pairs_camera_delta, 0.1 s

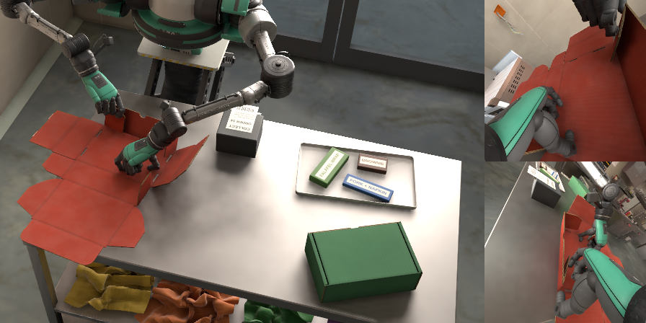R -394 -148 2055, -5 68 73, 73 52 -44, 34, tips 16 13 109, 15 81 110, 6 44 75, -10 40 66, -21 39 59. L -297 27 1968, -6 69 72, 99 -5 13, 34, tips 15 -13 109, 15 -80 110, 6 -44 74, -10 -40 66, -22 -39 59. Base. Camera 1474, 5 -68 -73

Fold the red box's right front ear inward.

R: position x=-1 y=+2 z=-1 rotation rx=+0.2 ry=+0.0 rz=-0.1 grip=+1 thumb thumb_x=+0 thumb_y=+0 thumb_z=+0 index index_x=+0 index_y=+0 index_z=+0 middle middle_x=+0 middle_y=+0 middle_z=+0 ring ring_x=+0 ring_y=+0 ring_z=+0 little little_x=+0 little_y=+0 little_z=+0 | L: position x=+0 y=+9 z=+10 rotation rx=+0.4 ry=+0.6 rz=+0.0 grip=+1 thumb thumb_x=-1 thumb_y=-1 thumb_z=+2 index index_x=-1 index_y=-4 index_z=+2 middle middle_x=+0 middle_y=+0 middle_z=+0 ring ring_x=+0 ring_y=+0 ring_z=+0 little little_x=+0 little_y=+0 little_z=+0 | base forward=+0 left=+0 turn_left=+0.0
